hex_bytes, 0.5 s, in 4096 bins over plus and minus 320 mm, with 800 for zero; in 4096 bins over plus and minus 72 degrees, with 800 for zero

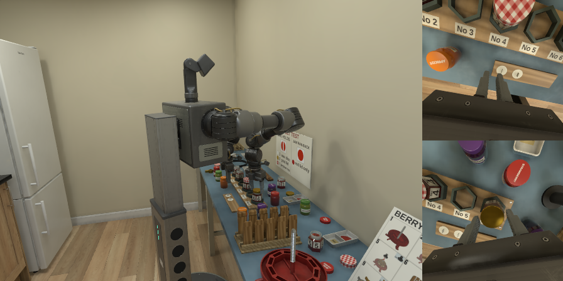R 230 595 1303, 9 99 7, 67 -1 -75, 58. L 79 596 1452, 0 100 0, 20 0 -98, 16. Base. Camera 692, -1 22 97, 100 5 0

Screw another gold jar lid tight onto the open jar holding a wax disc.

8058028068597791C27817BE8A8921800800800DA0800800800
